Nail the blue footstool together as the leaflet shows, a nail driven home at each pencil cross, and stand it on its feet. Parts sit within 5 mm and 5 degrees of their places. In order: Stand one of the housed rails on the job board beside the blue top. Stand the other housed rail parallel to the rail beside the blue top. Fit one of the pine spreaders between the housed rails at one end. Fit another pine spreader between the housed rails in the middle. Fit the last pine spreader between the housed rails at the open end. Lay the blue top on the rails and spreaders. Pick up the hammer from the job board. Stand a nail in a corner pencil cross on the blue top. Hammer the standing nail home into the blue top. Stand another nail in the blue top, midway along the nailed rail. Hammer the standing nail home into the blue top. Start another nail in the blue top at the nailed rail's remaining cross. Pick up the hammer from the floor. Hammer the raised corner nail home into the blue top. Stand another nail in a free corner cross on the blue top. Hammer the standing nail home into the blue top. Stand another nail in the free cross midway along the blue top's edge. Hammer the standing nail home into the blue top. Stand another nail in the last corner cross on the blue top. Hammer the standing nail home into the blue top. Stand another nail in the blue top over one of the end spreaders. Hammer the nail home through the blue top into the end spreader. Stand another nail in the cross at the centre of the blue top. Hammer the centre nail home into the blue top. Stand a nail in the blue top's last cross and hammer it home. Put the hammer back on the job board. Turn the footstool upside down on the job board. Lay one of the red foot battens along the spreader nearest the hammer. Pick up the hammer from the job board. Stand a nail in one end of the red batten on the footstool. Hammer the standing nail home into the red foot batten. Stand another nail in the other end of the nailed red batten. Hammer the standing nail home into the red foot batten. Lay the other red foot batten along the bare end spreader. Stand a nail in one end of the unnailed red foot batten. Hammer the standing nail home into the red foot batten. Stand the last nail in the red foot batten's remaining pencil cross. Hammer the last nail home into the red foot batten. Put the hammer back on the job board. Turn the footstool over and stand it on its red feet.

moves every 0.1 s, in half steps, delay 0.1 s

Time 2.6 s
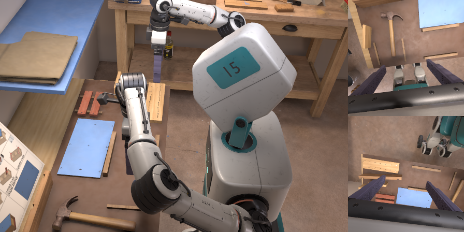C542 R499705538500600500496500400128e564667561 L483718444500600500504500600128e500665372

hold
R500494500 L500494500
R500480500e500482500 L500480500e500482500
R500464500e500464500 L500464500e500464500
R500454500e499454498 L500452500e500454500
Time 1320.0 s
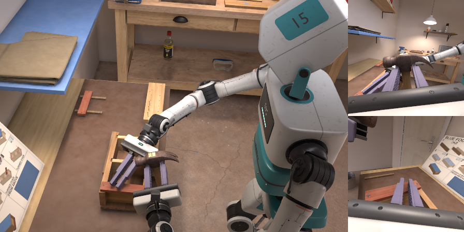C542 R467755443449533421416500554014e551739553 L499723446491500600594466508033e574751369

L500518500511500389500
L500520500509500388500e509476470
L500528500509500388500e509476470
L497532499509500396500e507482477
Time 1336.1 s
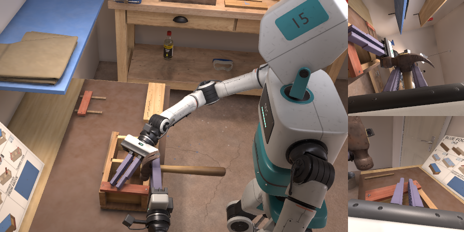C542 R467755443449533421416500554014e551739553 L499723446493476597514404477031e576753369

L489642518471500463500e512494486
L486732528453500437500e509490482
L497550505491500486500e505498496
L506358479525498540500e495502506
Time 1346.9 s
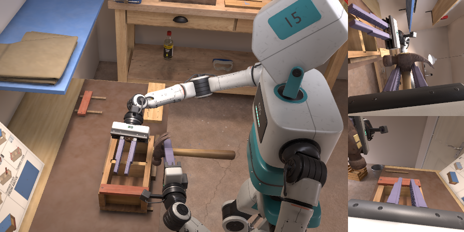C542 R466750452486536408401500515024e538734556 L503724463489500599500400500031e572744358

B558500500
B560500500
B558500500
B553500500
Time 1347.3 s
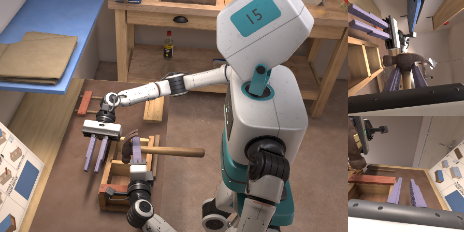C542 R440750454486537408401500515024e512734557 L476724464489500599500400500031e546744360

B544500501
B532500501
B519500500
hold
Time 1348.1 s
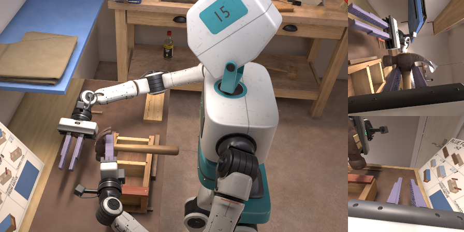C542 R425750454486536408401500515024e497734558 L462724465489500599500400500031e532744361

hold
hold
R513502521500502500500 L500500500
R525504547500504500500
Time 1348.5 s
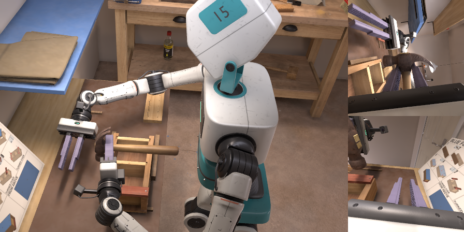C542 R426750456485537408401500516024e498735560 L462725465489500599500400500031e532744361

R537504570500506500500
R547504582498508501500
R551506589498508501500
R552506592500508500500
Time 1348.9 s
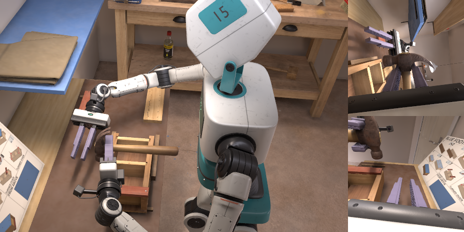C542 R435752473479536409402500522024e510738578 L462725465489500599500400500031e532744361

R551506593500508500500
R551506593497508499500
R552508592497508499500
R552506592500508500500
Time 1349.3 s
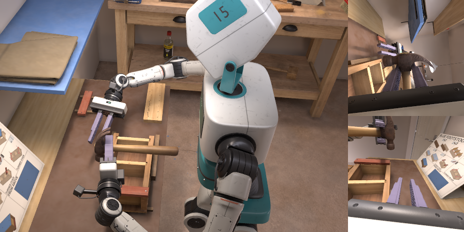C542 R447753493473536411404500529024e527737596 L462725465489500599500400500031e532744361

R551506593500508500500
R551506593498506501500
R551506593498506501500
R551506593498508501500
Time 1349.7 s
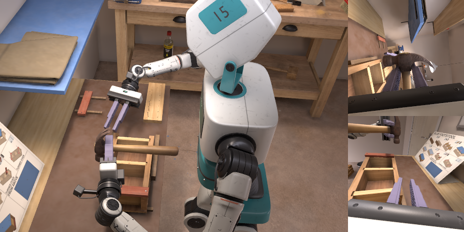C542 R458755514467536413406500535024e547729608 L462725465489500599500400500031e532744361

R551506595498508501500
R551508595498508501500
R547506588498508501500e551384528
R544504580500506500500e519362519
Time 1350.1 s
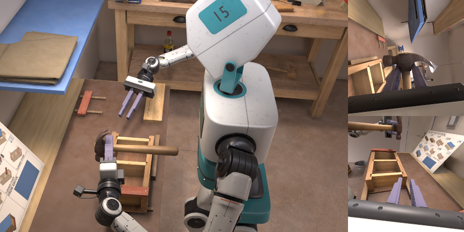C542 R469756533461535415409500541024e562709615 L462725465489500599500400500031e532745361

R542506581500508500500e506362505 Le498498501
R546506590498508501500
R547504596498510501500
R549504596501510502500
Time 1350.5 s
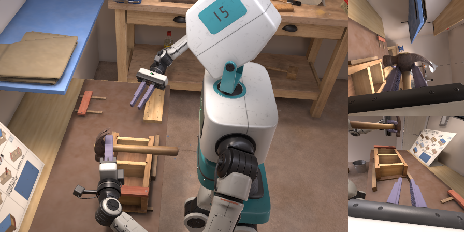C542 R479758553456535417412500547024e564684615 L462725465489500599500400500031e532744361

R551506593501508502500
R551508593498508501500
R546518584498508501500
R538532568498506501500
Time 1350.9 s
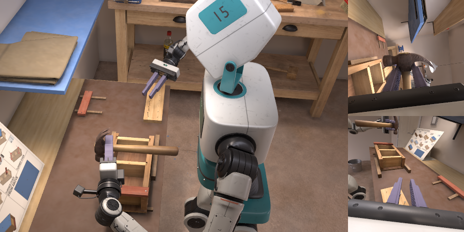C542 R490760573450535421416499554024e567676613 L462725465489500599500400500031e532744361

R526544542
R513550521
R506538506499500498500
R503518501
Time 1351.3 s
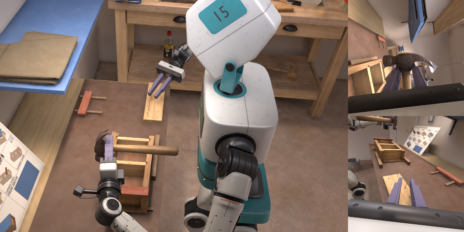C542 R493769579449534421416500554024e566684615 L462725465489500599500400500031e532744361

hold
hold
hold
hold
Re511506501
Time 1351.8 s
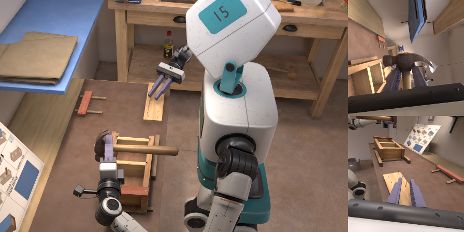C542 R493769579449534421416500555024e566684615 L462725465489500599500400500031e532744361

Re519510500
Re519512500
Re519512500
Re521512500
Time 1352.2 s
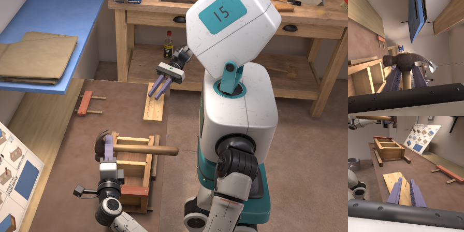C542 R493769579449534421416500555024e570686615 L462725465489500599500400500031e532744361

hold
Re516510499
Re523516499
hold
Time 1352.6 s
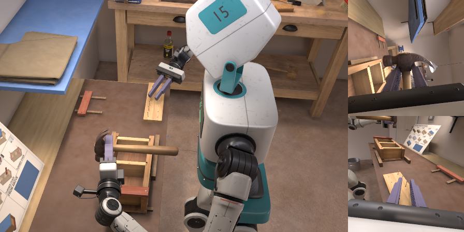C542 R493769579449534421416500555024e574689615 L462725465489500599500400500031e532744361

Re516514499
hold
Re516516499
hold
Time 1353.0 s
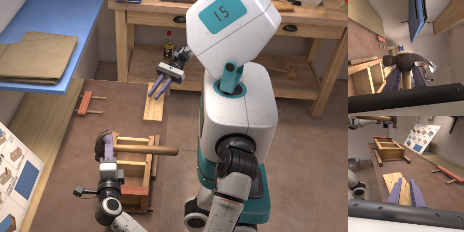C542 R493769579449534421416501555024e577692614 L462725465489500599500400500031e532744361

Re516518499
Re520520498
Re518520498
Re516516499
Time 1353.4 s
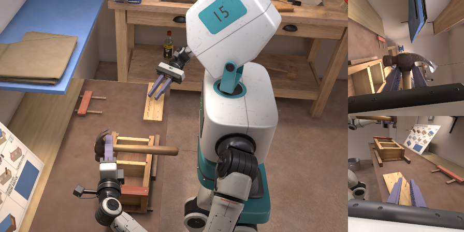C542 R493769579449534421416500555024e581696614 L462725465489500599500400500031e532744361

Re518518496 Le498500501
Re519522494 Le500500500
Re517522495
Re520526491
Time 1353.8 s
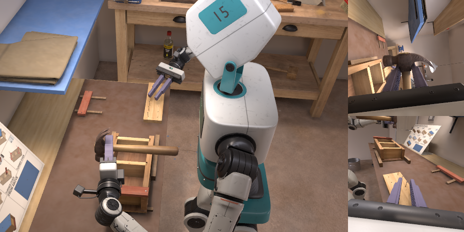C542 R493769579449534421416500555024e584700613 L462725465489500599500400500031e531745361

Re522530491
Re520534490
Re520534490
Re519538488
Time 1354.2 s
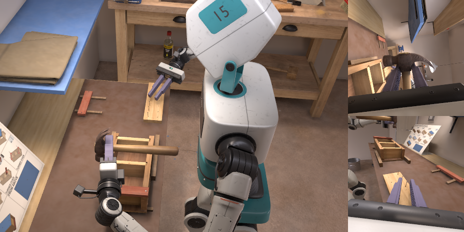C542 R493769579449534421416500555024e589708611 L462725465489500599500400500031e532744361

Re520542485
Re518542484
Re519550479
Re516552478
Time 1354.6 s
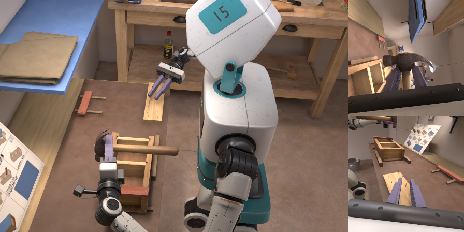C542 R493769579449534421416500555024e593718607 L462725465489500599500400500031e532744361

Re512552477
Re505536484
hold
hold
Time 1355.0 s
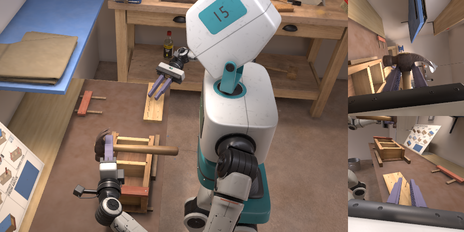C542 R493769579449534421416500555024e594725604 L462725465489500599500400500031e532744361

R500500500
hold
R500500500500500500493
R496510495
R489524491501500502492e489514499
R491522490501498504500e493562473
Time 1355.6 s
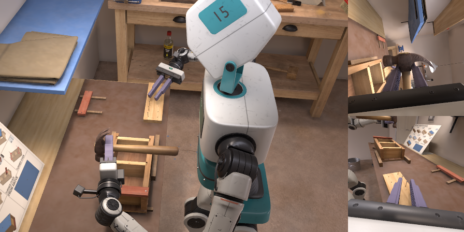C542 R493771578449534421416500555019e593726604 L462725465489500599500400500031e532744361

R489518487503500501500e491622433
R489514487501502497500e485608433
R493508492e488548468
hold
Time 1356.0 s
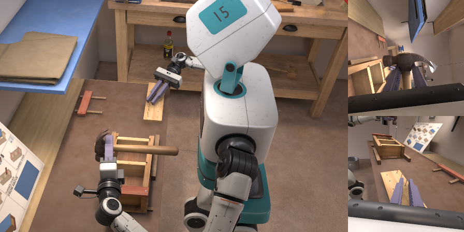C542 R490774576448534421416500555016e591745593 L462725465489500599500400500031e532744361

R500500500500500500484
hold
hold
hold
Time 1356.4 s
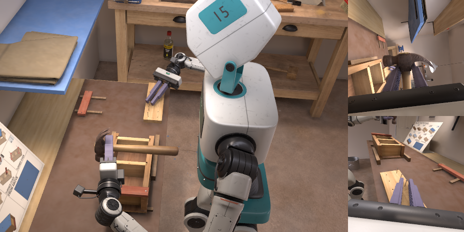C542 R490775576449535422416500555016e591745593 L462725465489500599500400500031e532744361

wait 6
R502500499
hold
hold
R503498501 L502498480500502500500
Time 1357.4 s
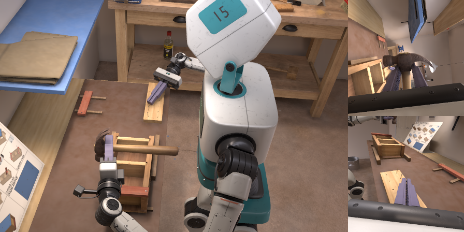C542 R490775576448535422416500555003e591745593 L462725465489500599500400500031e532744361

R504490501 L502498460500506500500
R504472499 L500498441500510500500
R501456496 L502498432500512500500
R495444483 L502498439500510500500
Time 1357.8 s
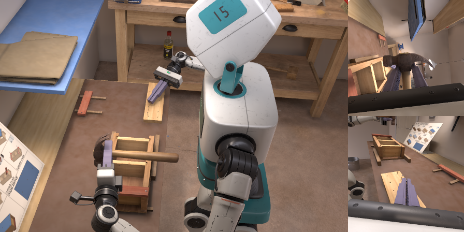C542 R491771575448535422416500555003e593743594 L462725455494500600500400500031e533743359

R489434466498500501500e503492503 L502498453500506500500
R485424452e501494504 L500498475500504500500
R482422443e499492509
R480436431e499478517
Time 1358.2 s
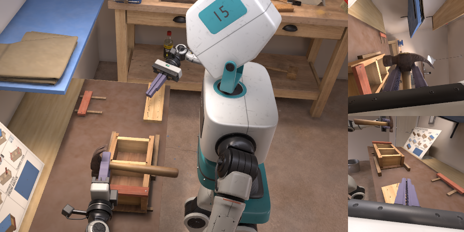C542 R488756567448535422416500555003e593740596 L462725447498501600500400501031e533742358

R476454419e497468522
R475478407e489478518 L502496499
R474494403e481490514
R475498414e478466530
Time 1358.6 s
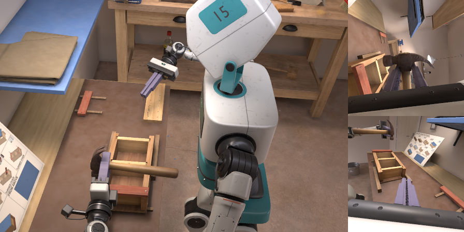C542 R483748549449534421416500555003e591735600 L462725447499501600500400501031e533741358

R478500425e469410556
R481502426e448376567
R477502415e412368561
R472502406e380378546
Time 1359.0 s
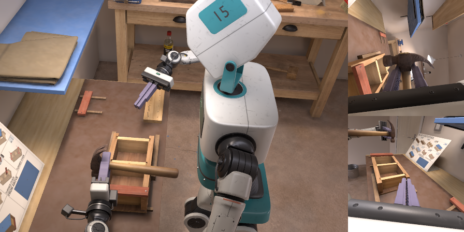C542 R478747531449534421416500555003e579712613 L462725447499501600500400501031e533742358

R474504412
R476504424
R476504430
R480508431
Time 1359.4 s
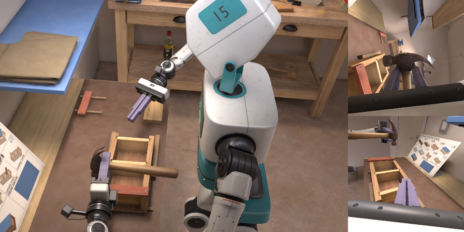C542 R472747512449534421416500555003e553697615 L462725447499501600500400501031e533741358

R482504430
R479500427
R473500414
R469500403
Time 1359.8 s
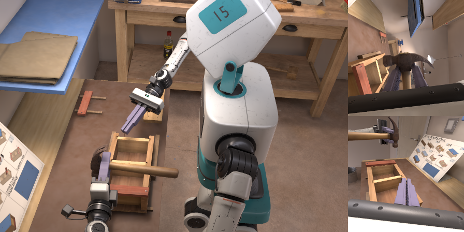C542 R468748496449534421416500555003e533701610 L462725447499501600500400501031e533741358

R470500398
R470502398
R470502400
R473500410
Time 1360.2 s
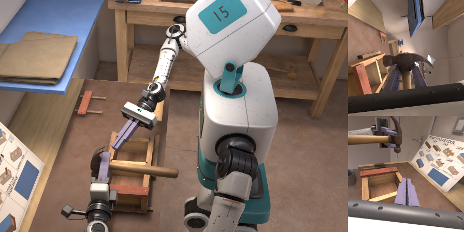C542 R462748473449534421416500554003e510706595 L462725447499501600500400501031e533741358

R479500427e442514437
R485500452e465512456
R491502480
hold
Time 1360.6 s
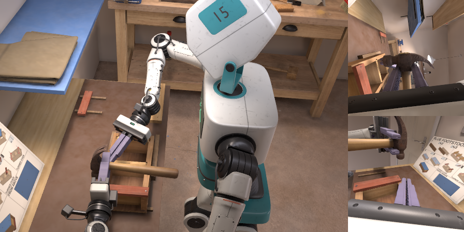C542 R458748459448534421416500555003e501708585 L462725447499500600500400500031e533741358

hold
hold
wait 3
L503498501
hold
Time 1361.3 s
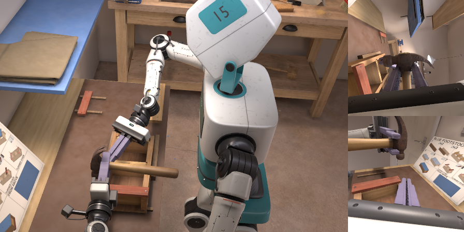C542 R458749459448534421416500555003e501708585 L462725447499500600500400500031e533741358

hold
L500498500
R501498497500500500505
R498500482
R497502463
R496504447
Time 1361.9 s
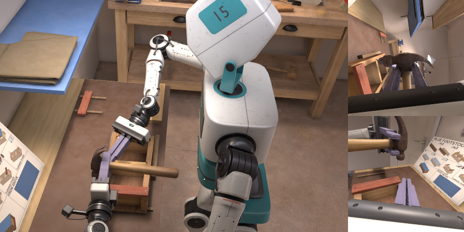C542 R457749457448534421416500555003e499709581 L462725447499501600500400501031e533741358

R496504436
R497506444
R497506459
R500506479
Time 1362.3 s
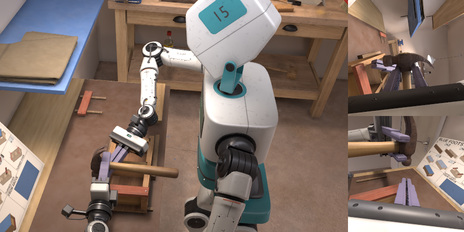C542 R456750444448534421416500555003e493711570 L462725447499501600500400501031e533741358

R500504494
R500504500
R501504502
R503508501
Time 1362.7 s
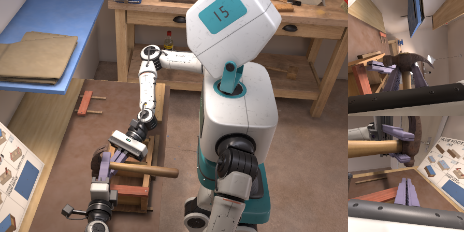C542 R456751443448534421416500555003e493712569 L462725447499501600500400501031e533741358

R503512503501500497500
R501518504
R501522502
R499522503501500497505
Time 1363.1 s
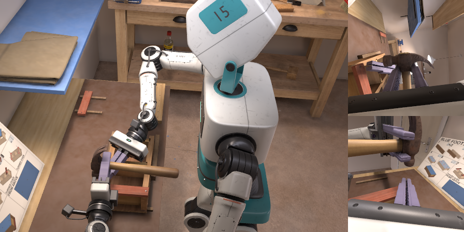C542 R457752443449533421416500555004e493714570 L462725447499501600500400501031e533741358

R499522503
R499522503
R503518501503500497505
R503520501
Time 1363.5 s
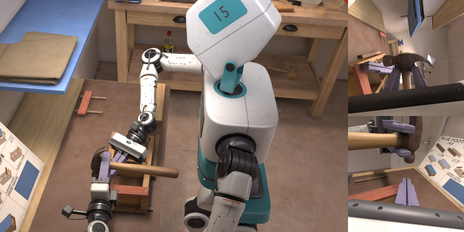C542 R456754443448533421416500555002e494716570 L462725447499501600500400501031e533741358

R503518501
hold
hold
hold
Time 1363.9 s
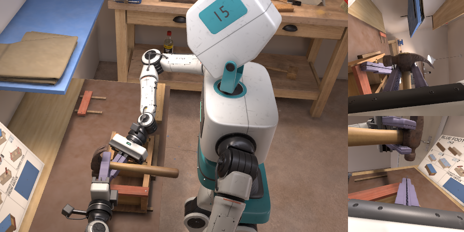C542 R456755443448533421416500555002e494717570 L462725447499501600500400501031e533741358

hold
R503512501507500496500
R502512499510500493500
R502514499510500493500
R501514502508500493500
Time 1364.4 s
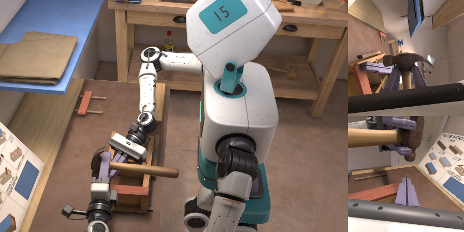C542 R456755443449537422416500555002e492712568 L462725447499501600500400501031e533741358

R501512502506500494500
hold
hold
L506440498532502515500
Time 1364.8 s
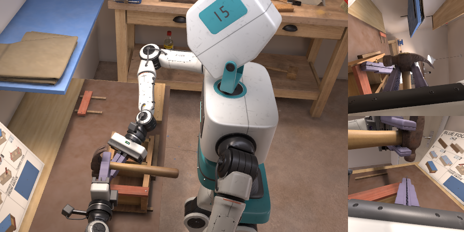C542 R456755443450539423416500555002e492710568 L462725447499501600500400501031e533741358

L512392492557504526500e497574564
L510420491541502518500
L500494500511500501500
L485638519470500464500
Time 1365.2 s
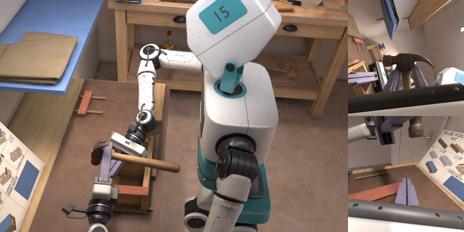C542 R456755443450539423416500555002e492710568 L464712446501475597511404475031e533751367

L477728528448500441500
L495550504492500488500e506496494
R503512501 L516328478537498545500
L518318477539500544500
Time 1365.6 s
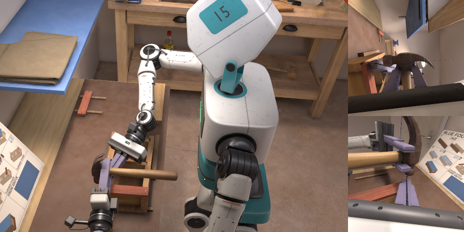C542 R456755443450539423416500555002e492710568 L463719447499479598504402479031e535751366

L508450493510502512500
L485636517473500467500
L477730526450500442500e516484478
L495546504492500488500e506494492
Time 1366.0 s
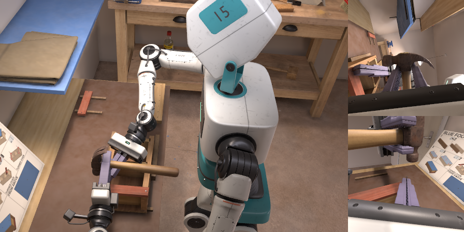C542 R456755443449539423416500555002e492710568 L462736449498491600489401491031e535750365

L512336479530498543500e488502508
L509380481508500531500e486482488
L498536494465500494500e492456463
L491574499468498485500
